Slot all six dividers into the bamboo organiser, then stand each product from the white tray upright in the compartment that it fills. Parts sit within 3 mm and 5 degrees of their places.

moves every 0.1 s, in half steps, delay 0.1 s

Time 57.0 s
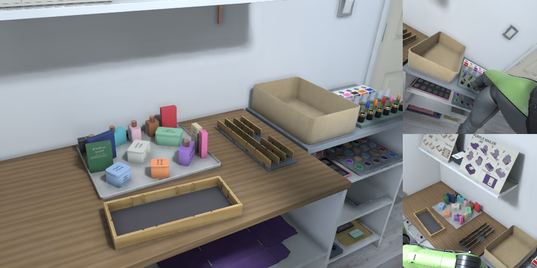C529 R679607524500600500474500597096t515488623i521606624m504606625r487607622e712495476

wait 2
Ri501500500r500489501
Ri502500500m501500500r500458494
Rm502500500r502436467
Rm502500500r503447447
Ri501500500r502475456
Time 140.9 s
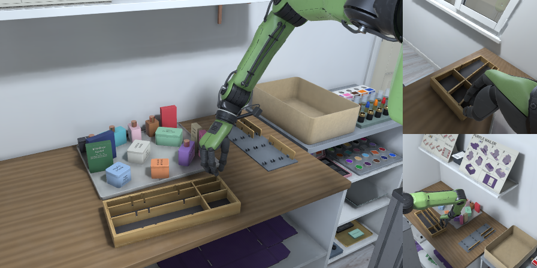C529 R518648474512599487427500432010t515534625i523560626m506560626r490540566e561537497

R578484595482502491500
R582484594485508497500
R586488593492510500500
R589492593498512500500
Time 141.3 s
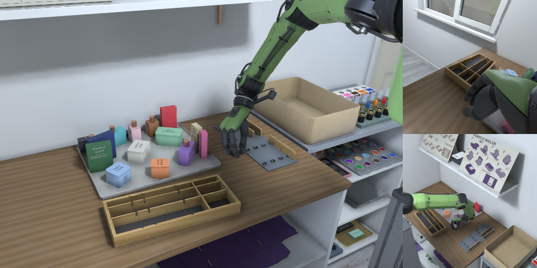C529 R535645495515596475425495434010t515534625i523560626m506560626r490540566e569540498

R591494590504514501500
R593494588510514500500
R593492582512514500500
R590490574513516502500
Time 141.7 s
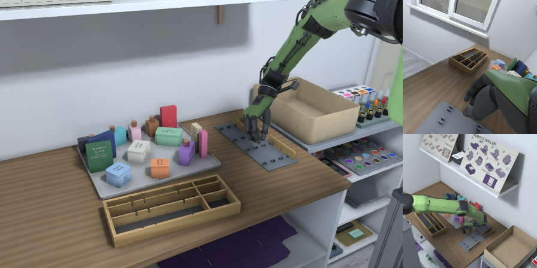C529 R554643514512597478419497442010t515534625i523560626m506560626r490540566e580545497

R584488565513516502500
R567490548511512502500
R547494530508508500500
R523498512
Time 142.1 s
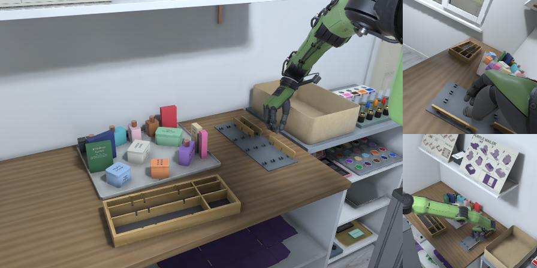C529 R570641527509598484413499450010t515534625i523560626m506560626r490540566e588550495

R505498503502502500500
hold
hold
R500500498
R502510498e502508500
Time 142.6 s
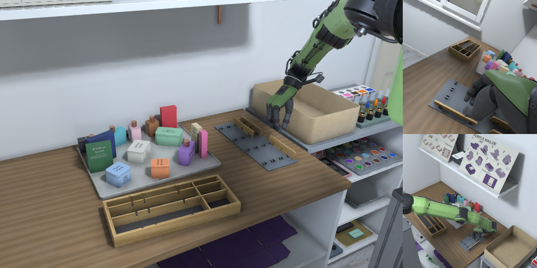C529 R571641528509598485413500451010t515534625i523560626m506560626r490540566e590551495

R500526500e502526500
R500542500e500542500
R500552502e500548500
R500552502e502548500
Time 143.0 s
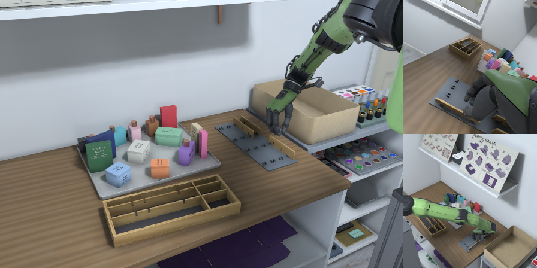C529 R571646528509599485413500451010t515534625i523560626m506560626r490540566e590555495

R500546500e500546500
R500534500e498540500
R500516500e498522500
hold
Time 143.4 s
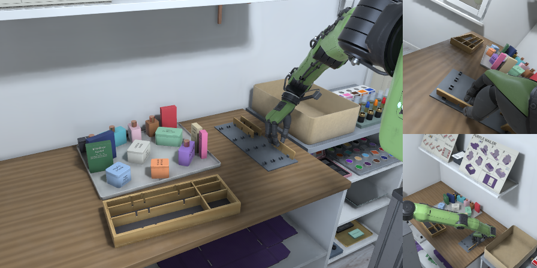C529 R571656528509599485413500451010t515534625i523560626m506560626r490540566e590565495

hold
hold
hold
Rt501505500i498496500m498495500
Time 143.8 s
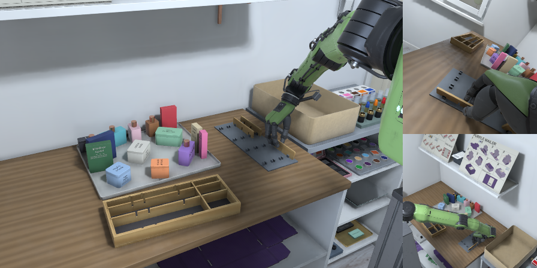C529 R571656528509598485413500451010t515534625i523560626m506560626r490540566e590566495

Ri498494500
hold
Rt500502500i499497499
R500500500t500503500i499498499m500497499
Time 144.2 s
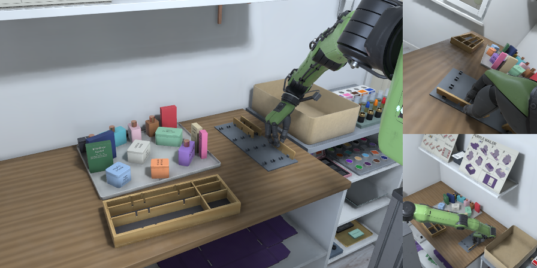C529 R571657528509598485413500451003t515538625i521555626m504556626r490540566e590566495

Rt500504499i499499499m500496498
Rt500505498i499498498m500495497
Rt500506497m501494497
Rt500506497i500497499m501494497
Rt500506497i501497500
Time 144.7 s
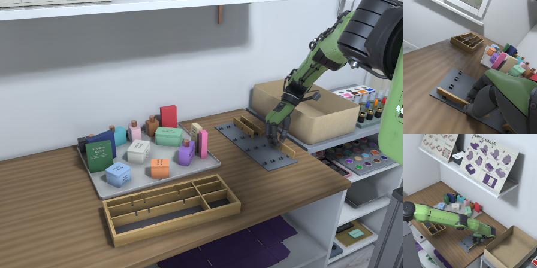C529 R571657528509599485413500451001t515539624i520555625m504555625r490540566e590566495

hold
hold
hold
hold
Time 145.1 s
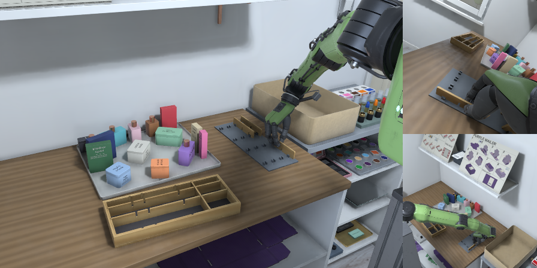C529 R571657528509599485413500451000t515539624i521554625m504554625r490540566e590566495

R500496500
R500486500e500488500
R500472500e500472500
R500458498e500460500
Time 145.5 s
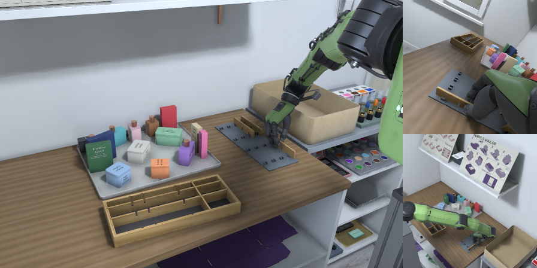C529 R571656528509598485413500451000t515539624i521554625m504554625r490540566e590565495

R501446496e498454500
R500442498e498452500
R500446498e498454500
R499450496e500454500
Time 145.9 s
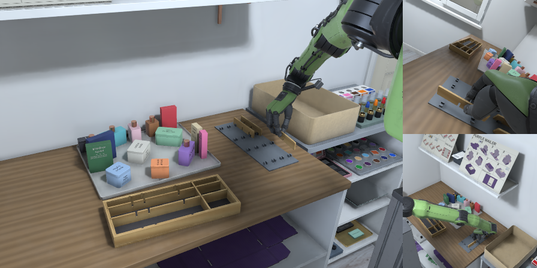C529 R571645528509598484413500451000t515539623i521554626m504553624r490540566e589555495

R499450496e500454500
R501452496e500454500
R502452498e500456500
R501454496e500456500
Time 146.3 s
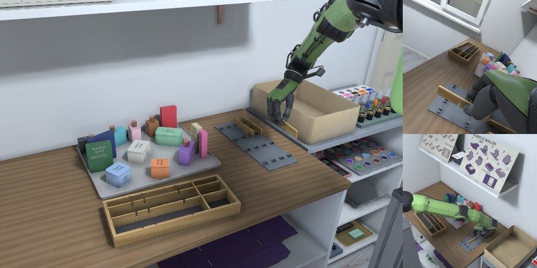C529 R571635528509598484413500451000t515539623i521554626m504553624r490540566e589545495

R499456496e500456500
R499466496e502460500
R500480498e502476500
hold
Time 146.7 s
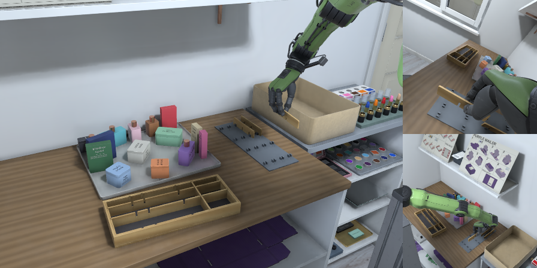C529 R571626528509598485413500451000t515539623i521554626m504553624r490540566e590535495

hold
hold
hold
hold
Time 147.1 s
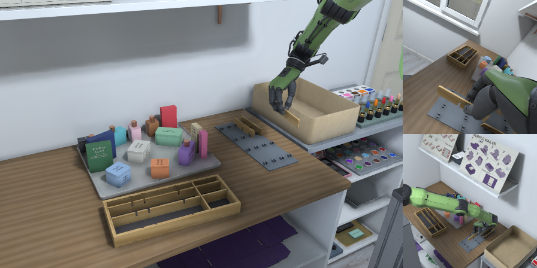C529 R571626528509598485413500451000t515539623i521554626m504553624r490540566e590535495

R480506494
R458514484498500500500
R427522471
R405528462498500502500
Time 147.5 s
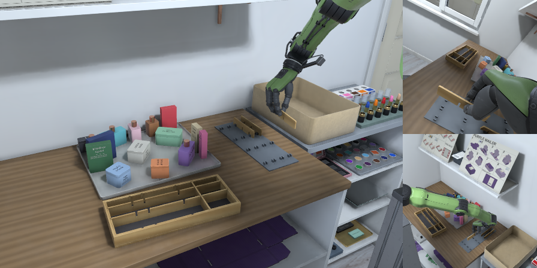C529 R567627526508598485413500451000t515539623i521554626m504553624r490540566e588534495

R390528450496500503500
R386524441
R387518434
R392512429496502503500
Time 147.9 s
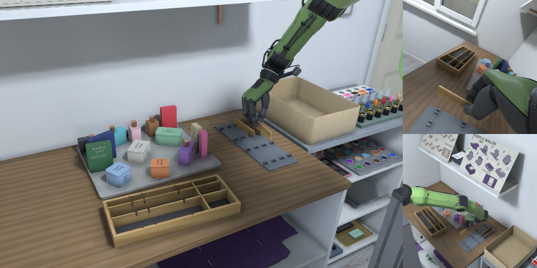C529 R546633516507598483413498452000t515539623i521554626m504553624r490540566e581533496

R395506423
R398500418
R401494413498500502500
R409488408496500503500
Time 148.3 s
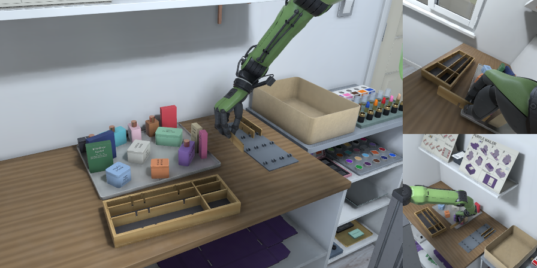C529 R523634499506598481412497452000t515539623i521554626m504553624r490540566e572530497

R413482401496502503500
R421476397496502503500
R429470396
R434464393497500505500
